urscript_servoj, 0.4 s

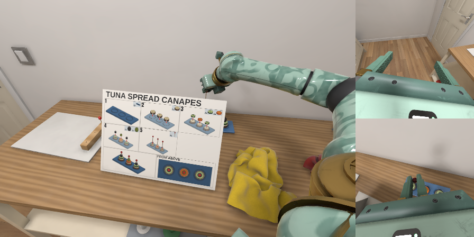R joints 76 82 -71 97 77 -65 -120, 546 -549 196, 65 -23 -73, -33 -95 1, 12. L joints 141 9 91 140 -25 -112 75, 280 573 324, 82 38 -43, 37 -92 -12, 110. Torso joints 364. Base. Head -38 38. Camera 124 -54 534, 62 -49 -61, -62 -78 0
servoj([1.3238, 1.4305, -1.2326, 1.6987, 1.3410, -1.1392, -2.0895]) # right
rq_move(227) # right
servoj([2.4558, 0.1519, 1.5854, 2.4413, -0.4329, -1.9486, 1.3117]) # left
rq_move(0) # left
set_torso([0.364])
set_base([0.000, 0.000, 0.0000])
set_head([-0.6710, 0.6598])

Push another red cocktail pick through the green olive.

servoj([1.2103, 1.5266, -1.2867, 1.6898, 1.3742, -0.8467, -2.3632]) # right
rq_move(236) # right
servoj([2.4551, 0.1515, 1.5860, 2.4415, -0.4321, -1.9477, 1.3117]) # left
set_base([0.000, 0.000, -0.0001])
